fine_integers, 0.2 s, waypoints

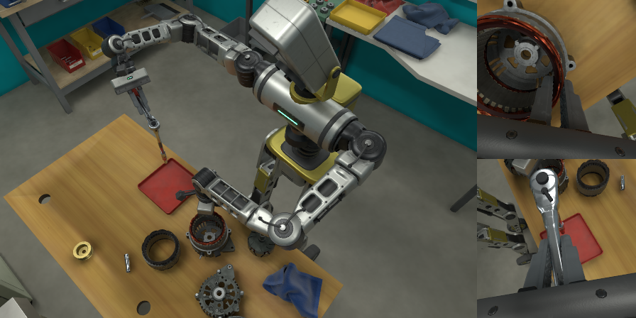R 368 -387 378, 11 64 -76, 98 -18 -1, 13. L 375 -68 117, 0 2 -100, -77 -64 -1, 11. Base. Camera 655 383 1176, -39 -43 -82, -74 68 0
36827,-38707,37808,-19912,-16587,-7177,1282,37541,-6847,11712,-28328,13244,148,1091,0,0,0

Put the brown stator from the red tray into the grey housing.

36801,-38632,38004,-19894,-16585,-7216,0,37506,-6737,11912,-28099,13120,-72,24,-7,-11,-4
